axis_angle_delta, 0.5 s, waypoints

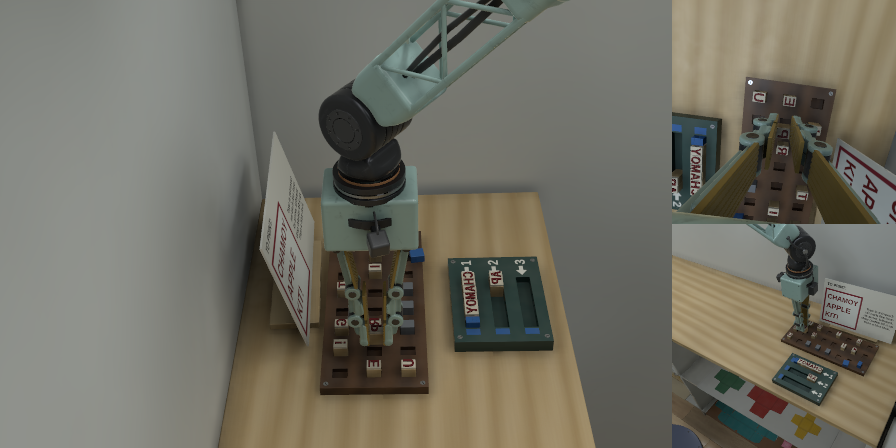R 511 686 952, 0 0 -100, 0 100 0, 19. Base. Camera -440 648 1850, 80 7 -60, 4 -100 -6

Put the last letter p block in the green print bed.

position: 8.6 -14.9 1.3; rotation: -0.70 0.71 -0.12 0.1; gripper: 1.1
base: 0.0 0.0 0.0
